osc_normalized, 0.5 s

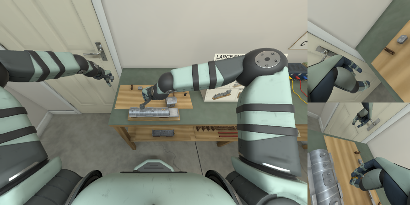R 478 38 972, 3 3 -100, 87 49 4, 3, tips 13 31 105, 21 45 106, 6 48 106, -8 36 47. L 606 273 984, -1 0 -100, -100 0 1, 16, tips 12 -19 105, 12 -60 105, 5 -36 62, -9 -34 56. Base. Head 0 55. Camera 127 1 1454, 57 0 -82, 0 -100 0

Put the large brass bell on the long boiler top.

[-0.254, 0.337, -0.098, 0.007, -0.007, 0.040, 1.00, 0.000, 0.000, 0.000, 0.000, 0.000, 0.000, 0.000, 0.000, 0.000, 0.000, 0.000, 0.000, 0.000, 0.002, 0.000, 0.000, 0.000, 0.000, 0.61, 0.000, 0.000, 0.000, 0.000, 0.000, 0.000, 0.000, 0.000, 0.000, 0.000, 0.000, 0.000, 0.000, 0.000, 0.000, 0.000, 0.000]
